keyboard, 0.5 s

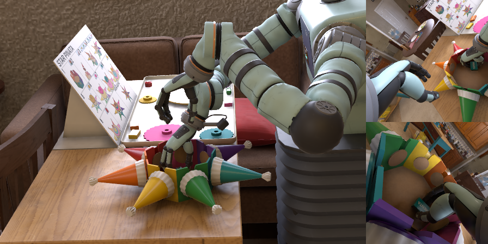R -55 697 1380, 0 100 0, -89 0 -45, 26, tips 13 18 105, 18 57 105, 3 57 105. L -40 493 1228, 0 100 0, 95 0 -31, 36, tips 13 -15 105, 18 -64 105, 3 -64 105. Base. Camera 716, -3 38 92, 100 7 0

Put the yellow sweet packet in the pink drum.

R> a2 r86 w7 q1 z18 thumb 0 -6 0 index 0 8 0 middle 0 9 0
